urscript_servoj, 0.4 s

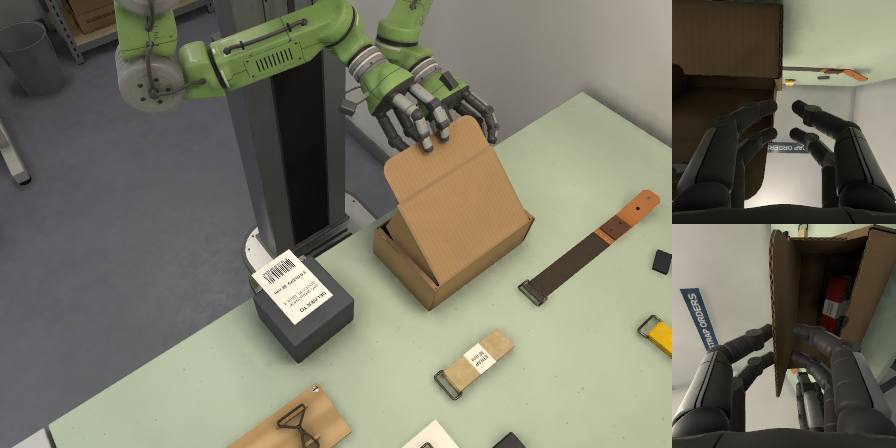R joints -72 -36 10 126 94 88 45, 359 -18 193, 90 8 -42, -42 -3 -91, 17, tips 19 -16 146, 18 17 146, -18 17 146, -18 -17 146. L joints -59 -37 -4 122 91 69 159, 374 101 128, 93 1 -36, -1 100 -1, 15, tips 18 16 146, 18 -15 146, -18 -15 146, -18 15 146. Torso joints 848. Base. Camera 741 -480 785, -47 34 -81, 60 80 -1
servoj([-1.2570, -0.6286, 0.1822, 2.1938, 1.6362, 1.5384, 0.7853]) # right
rq_move(220) # right
set_thumb([0.019, -0.016, 0.146]) # right
set_index([0.018, 0.017, 0.146]) # right
set_middle([-0.018, 0.017, 0.146]) # right
set_ring([-0.018, -0.017, 0.146]) # right
servoj([-1.0272, -0.6398, -0.0649, 2.1321, 1.5817, 1.1968, 2.7667]) # left
rq_move(224) # left
set_thumb([0.018, 0.016, 0.146]) # left
set_index([0.018, -0.015, 0.146]) # left
set_middle([-0.018, -0.015, 0.146]) # left
set_ring([-0.018, 0.015, 0.146]) # left
set_torso([0.848])
set_base([0.000, 0.000, 0.0000])

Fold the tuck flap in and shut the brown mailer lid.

servoj([-1.2347, -0.5860, 0.2158, 2.1811, 1.6674, 1.5674, 0.6990]) # right
set_index([0.018, 0.016, 0.147]) # right
set_ring([-0.018, -0.016, 0.146]) # right
servoj([-0.5775, -0.7594, 0.0247, 2.2994, 2.1582, 1.0057, 2.1102]) # left
rq_move(216) # left
set_thumb([0.018, 0.019, 0.146]) # left
set_index([0.018, -0.019, 0.146]) # left
set_middle([-0.018, -0.019, 0.146]) # left
set_ring([-0.018, 0.019, 0.146]) # left
set_base([0.000, 0.000, 0.0001])
